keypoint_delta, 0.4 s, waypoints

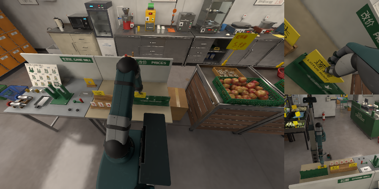R -22 762 664, 12 99 -1, 0 0 100, 0, tips 16 40 124, 24 54 125, 7 53 125. Base. Head -86 50. Camera 1710, 0 77 64, 100 0 0

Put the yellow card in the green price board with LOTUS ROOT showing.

R500531499500499501500499501t501518493i498492497m498489494 B500500500
